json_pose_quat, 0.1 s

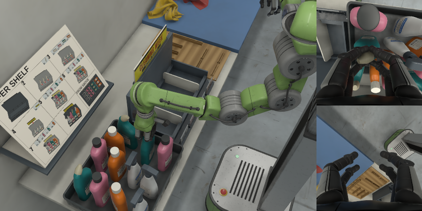R 250 -537 212, 0 0 -100, -70 71 0, 50, tips 18 -33 146, 18 33 147, -18 33 147, -18 -33 146. L 478 382 175, 0 -1 -100, -8 100 -1, 0, tips 19 6 146, 18 -7 146, -18 -7 146, -18 6 146. Base. Camera 125 1020 1311, 26 -55 -79, -90 -43 0
{"right": {"position": [0.250, -0.537, 0.212], "rotation": [0.002, 0.380, -0.925, 0.000], "gripper": 0.050, "thumb": [0.018, -0.033, 0.146], "index": [0.018, 0.033, 0.147], "middle": [-0.018, 0.033, 0.147], "ring": [-0.018, -0.033, 0.146]}, "left": {"position": [0.478, 0.382, 0.175], "rotation": [0.000, -0.038, 0.999, -0.003], "gripper": 0.000, "thumb": [0.019, 0.006, 0.146], "index": [0.018, -0.007, 0.146], "middle": [-0.018, -0.007, 0.146], "ring": [-0.018, 0.006, 0.146]}, "base": [0.000, 0.000, 0.000]}

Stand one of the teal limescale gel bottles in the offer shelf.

{"right": {"position": [0.250, -0.538, 0.212], "thumb": [0.019, -0.033, 0.146], "middle": [-0.018, 0.033, 0.146]}, "left": {"position": [0.478, 0.383, 0.186], "thumb": [0.019, 0.000, 0.143], "index": [0.018, 0.001, 0.143], "middle": [-0.018, 0.002, 0.142], "ring": [-0.018, -0.001, 0.142]}}
